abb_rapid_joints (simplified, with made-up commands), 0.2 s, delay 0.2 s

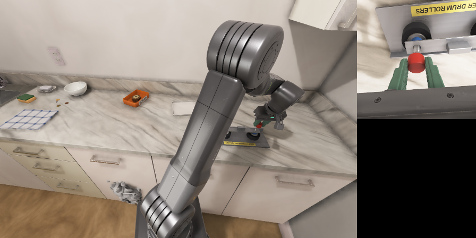R joints 55 35 76 16 55 -50, 379 -477 113, 33 -8 -94, 22 98 0, 27. Torso joints 466. Base. Camera -85 -13 600, 75 -10 -66, -13 -99 0
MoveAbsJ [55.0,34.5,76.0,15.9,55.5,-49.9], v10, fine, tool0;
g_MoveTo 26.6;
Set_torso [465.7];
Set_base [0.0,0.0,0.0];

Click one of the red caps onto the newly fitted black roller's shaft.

MoveAbsJ [54.6,35.0,76.4,16.2,54.5,-49.9], v10, fine, tool0;
g_MoveTo 0.1;
Set_base [-0.1,-0.2,0.0];
